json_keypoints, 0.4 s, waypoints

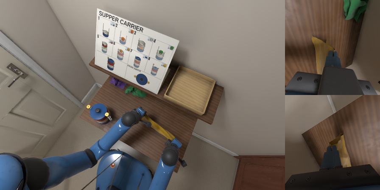R 460 -206 147, 49 -13 -86, -84 21 -51, 2. L 525 48 147, 49 -13 -86, 84 -21 51, 2. Base. Camera 293 -51 1037, 36 17 -92, 47 -88 2
{"right": {"points": [401.8, -190.4, 250.8, 469.7, -208.5, 152.9, 451.0, -203.7, 141.5]}, "left": {"points": [466.6, 63.5, 250.5, 534.3, 45.3, 152.6, 515.8, 50.0, 141.4]}, "base": [0.0, 0.0, 0.000]}

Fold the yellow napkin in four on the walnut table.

{"right": {"points": [388.8, -191.2, 246.6, 461.4, -226.6, 157.2, 444.5, -218.7, 143.3]}, "left": {"points": [499.5, 45.3, 246.1, 572.1, 10.2, 156.5, 555.4, 18.1, 142.8]}, "base": [0.1, 0.0, 0.000]}
